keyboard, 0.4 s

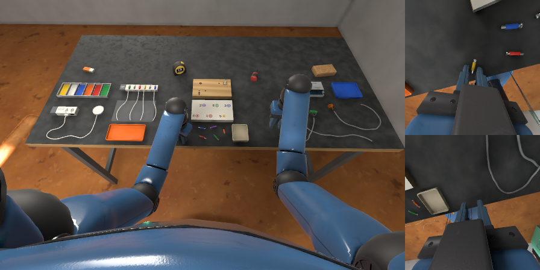R 306 691 451, 0 100 0, 99 0 -11, 24. L -92 773 427, 0 100 0, 86 0 -51, 19. Camera 785, 0 87 50, 100 0 0

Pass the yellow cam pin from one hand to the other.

L> x18
